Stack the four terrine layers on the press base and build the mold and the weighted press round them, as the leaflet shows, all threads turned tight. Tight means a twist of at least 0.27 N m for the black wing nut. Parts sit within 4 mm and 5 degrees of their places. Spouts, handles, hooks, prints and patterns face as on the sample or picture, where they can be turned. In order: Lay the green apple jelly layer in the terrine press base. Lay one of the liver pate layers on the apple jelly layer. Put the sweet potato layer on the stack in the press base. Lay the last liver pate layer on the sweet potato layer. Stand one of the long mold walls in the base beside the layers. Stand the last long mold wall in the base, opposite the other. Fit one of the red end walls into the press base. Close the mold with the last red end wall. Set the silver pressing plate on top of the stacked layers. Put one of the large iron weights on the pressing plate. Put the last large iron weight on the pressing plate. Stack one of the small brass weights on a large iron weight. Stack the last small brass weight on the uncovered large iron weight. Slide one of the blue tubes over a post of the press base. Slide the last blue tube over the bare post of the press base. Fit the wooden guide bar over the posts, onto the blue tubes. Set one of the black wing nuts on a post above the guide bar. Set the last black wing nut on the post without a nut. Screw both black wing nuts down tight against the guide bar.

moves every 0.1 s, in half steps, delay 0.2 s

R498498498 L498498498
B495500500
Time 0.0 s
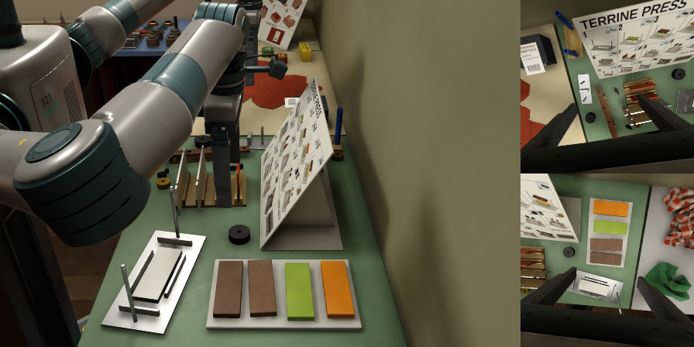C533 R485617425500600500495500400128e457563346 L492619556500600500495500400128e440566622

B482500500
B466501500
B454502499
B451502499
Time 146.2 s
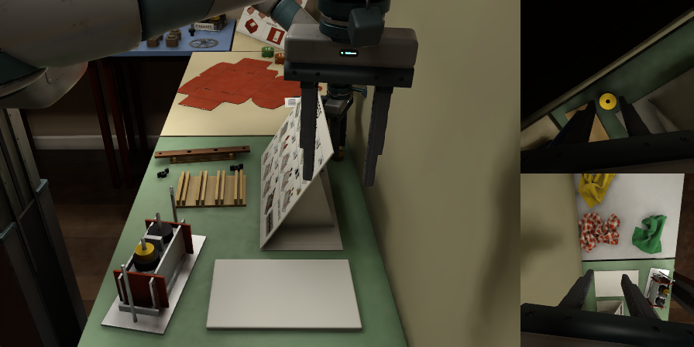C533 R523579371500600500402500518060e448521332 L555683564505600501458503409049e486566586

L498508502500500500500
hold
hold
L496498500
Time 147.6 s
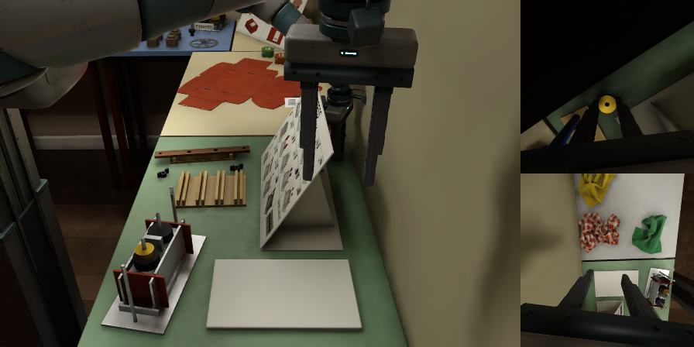C533 R524579371500600500402500518060e448521332 L555683563505600502458504409035e486565586

L498368502e493416532
L496360500e491414530
L496360498e489418526
L496360500e487422523
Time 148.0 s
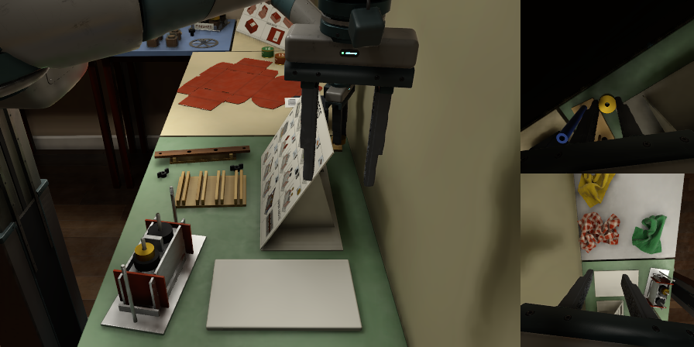C533 R523579371500600500402500518060e447521332 L556663564506600502458504409035e485551592

L498360500e487426519
L498362500e487430515
L496360498e486430511
L492364494e486434509
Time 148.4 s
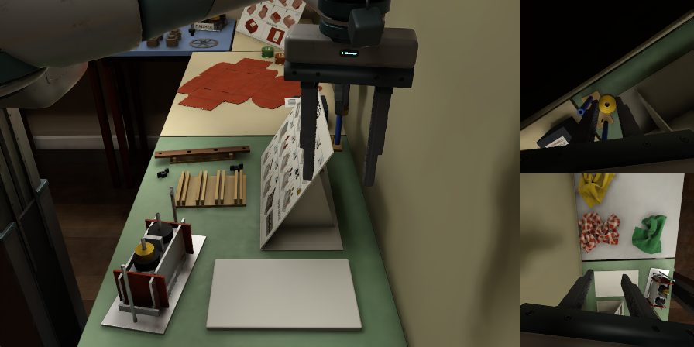C533 R524579371500600500402500518060e448521332 L555639564506600502458504409035e481537597

L473376477500504500500e484436509
R496498500 L452396454500510500500e482442509
L429428431500514500500e484452507
L414458414500516502500e490468502
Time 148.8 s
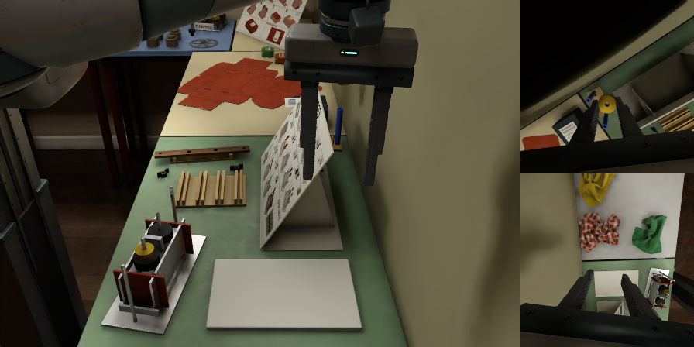C533 R524579371500600500402500518060e448521332 L553620561506600502457504410035e477525600

L406486406498518502500e500480494
L404506402498520502500e505486488
L404518402498520502500
L404526404498520502500
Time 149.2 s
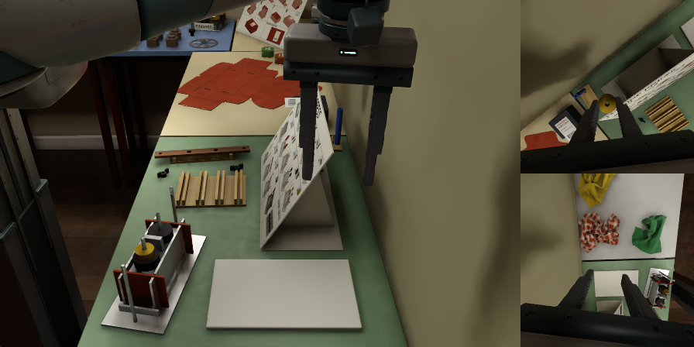C533 R523579371500600500402500518060e448521332 L538613545506600501447504415035e475519601

L404528404498520502500
L404528404498520502500
L404528404498520502500e534502451
L404528404498520502500e537502440
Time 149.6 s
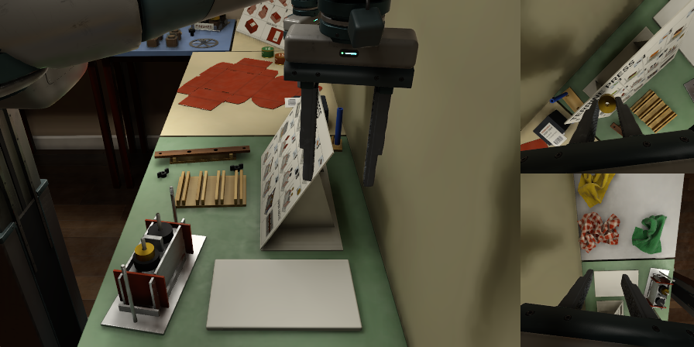C533 R523579371500600500402500518060e448521332 L522618528505600500438503422035e478519597

L404528404498520502500
L404528404498518502500
L404528406500518502500
L404526406500518502500
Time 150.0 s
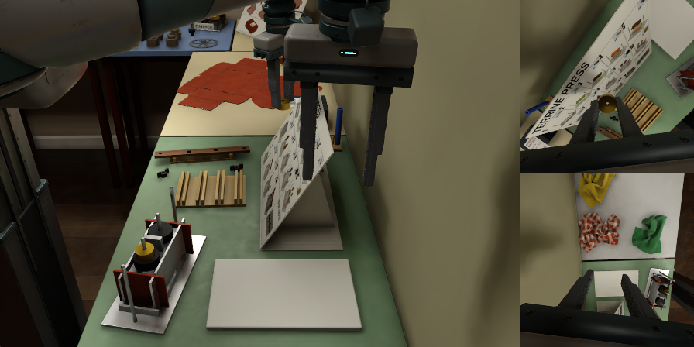C533 R523579371500600500402500518060e448521332 L506624511505600499429503430035e485519587

L404526406498520502500e544518402
L404528406498520500500e542518398
L406528406498520500500e539522390
L404528406498520502500e535530384
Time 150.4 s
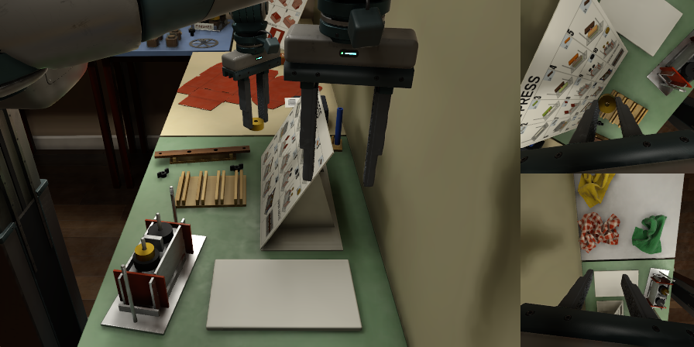C533 R524579371500600500402500518060e448521332 L490629495504600499422502438035e492522571

L406526406498518502500e529534377
L404528406498518502500
L406528406498518500500
L404528406498520502500
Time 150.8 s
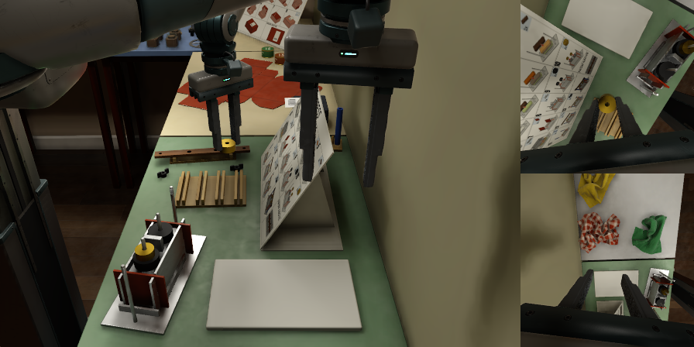C533 R523579371500600500402500518060e448521332 L476633480503600498416502446035e498527549

L404526406498520500500
L404526408498520502500
L406526408498518500500e486542366
L410528412498518502500e479540373
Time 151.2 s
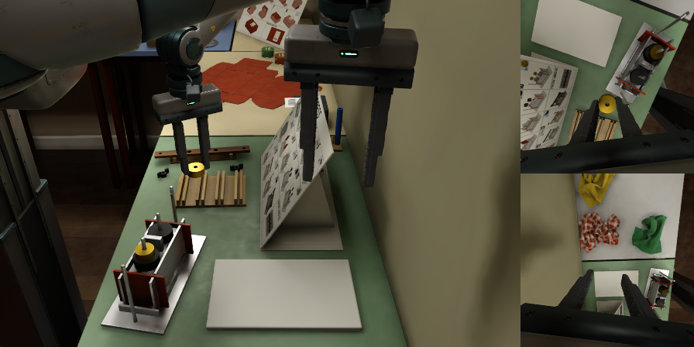C533 R523579371500600500402500518060e448521332 L458639461502600497409501458035e499534526

L431530433498514500500
L456532458
L479522483498504500500
L492512498
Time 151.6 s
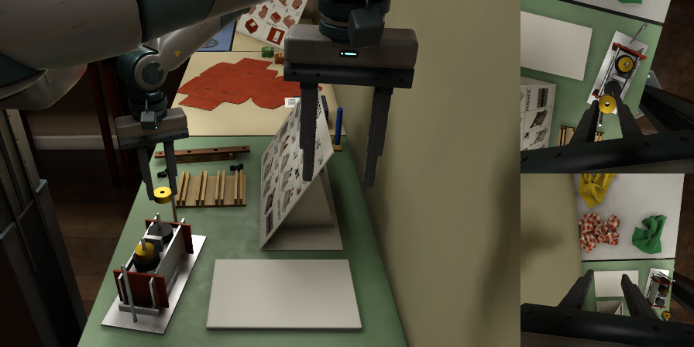C533 R523579371500600500402500518060e448521332 L446644449502600497406501465035e496541507

hold
hold
hold
L498500502
